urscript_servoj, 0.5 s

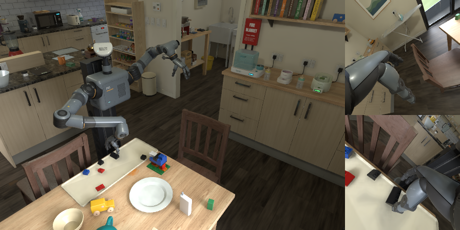R joints 52 76 -69 127 106 -96 -124, 346 -247 66, 0 1 -100, -100 -9 0, 76, tips 17 1 123, 28 93 125, 6 93 125, -13 40 66. L joints 97 125 -69 115 -80 79 -151, 433 378 433, 1 0 -100, -97 -25 -1, 96, tips 17 13 122, 29 -106 123, 6 -107 125, -18 -107 121. Torso joints 605. Base. Camera 1450 -943 1106, -54 66 -52, 77 64 0
servoj([0.9102, 1.3276, -1.2030, 2.2133, 1.8555, -1.6800, -2.1665]) # right
rq_move(54) # right
set_thumb([0.017, 0.001, 0.123]) # right
set_index([0.028, 0.093, 0.125]) # right
set_middle([0.006, 0.093, 0.125]) # right
set_ring([-0.013, 0.040, 0.066]) # right
servoj([1.6843, 2.1838, -1.2103, 2.0052, -1.4009, 1.3704, -2.6322]) # left
rq_move(0) # left
set_thumb([0.017, 0.013, 0.122]) # left
set_index([0.029, -0.106, 0.123]) # left
set_middle([0.006, -0.107, 0.125]) # left
set_ring([-0.018, -0.107, 0.121]) # left
set_torso([0.605])
set_base([0.000, 0.000, 0.0000])

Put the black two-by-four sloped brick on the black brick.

servoj([0.8935, 1.2893, -1.2282, 2.1650, 1.8115, -1.6726, -2.1799]) # right
rq_move(55) # right
set_ring([-0.013, 0.041, 0.066]) # right
servoj([1.6838, 2.1841, -1.2109, 2.0059, -1.4015, 1.3693, -2.6317]) # left
set_base([0.000, 0.000, -0.0001])
